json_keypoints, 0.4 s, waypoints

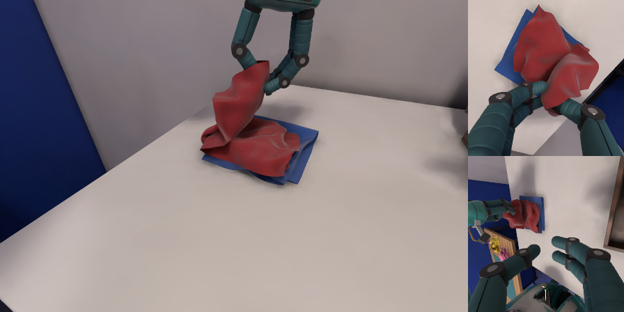R 452 -111 180, 1 66 -75, 0 -75 -66, 15, tips 0 -17 145, 12 16 147, -12 16 146. L 495 141 95, 1 14 -99, -50 86 11, 0, tips 0 5 143, 12 -6 145, -12 -6 145. Base. Head 26 35. Camera 187 38 193, 73 36 -58, 44 -90 0
{"right": {"points": [451.2, -190.6, 269.9, 452.4, -97.7, 191.9, 452.5, -124.0, 168.5], "thumb": [0.0, -16.5, 145.3], "index": [11.5, 15.7, 146.5], "middle": [-11.5, 15.8, 146.5]}, "left": {"points": [494.4, 124.2, 213.5, 490.5, 149.3, 95.8, 500.4, 132.0, 93.5], "thumb": [0.0, 5.4, 142.5], "index": [11.5, -6.4, 144.7], "middle": [-11.5, -6.2, 145.0]}, "base": [0.0, 0.0, 0.000], "head": [0.451, 0.618]}

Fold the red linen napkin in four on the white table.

{"right": {"points": [451.3, -190.6, 269.9, 452.5, -97.7, 192.0, 452.6, -124.0, 168.6], "thumb": [0.0, -16.8, 145.4], "index": [11.5, 15.0, 146.6], "middle": [-11.5, 16.0, 146.5]}, "left": {"points": [496.2, 122.6, 213.7, 489.4, 147.1, 95.9, 501.0, 130.2, 93.6], "thumb": [0.0, -11.4, 132.7], "index": [11.5, 7.4, 137.9], "middle": [-11.5, 8.1, 138.0]}, "base": [-0.1, 0.0, 0.000]}
